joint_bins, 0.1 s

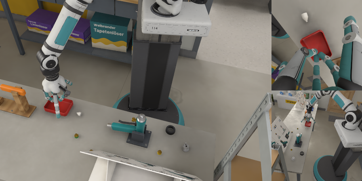R joints 55 61 82 0 37 39, 406 -497 872, 0 0 -100, -7 -100 0, 5, tips 0 -9 146, 103 -33 138, 8 9 146, -7 8 147, -102 -33 138. Torso joints 820. Base. Camera 1163 -165 1779, -68 3 -73, -1 100 6

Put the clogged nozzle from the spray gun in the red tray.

125 125 133 128 125 106 68 128 126 128 129 128 127 129 129 128 127 129 128 127 128 127 128 128 128 128
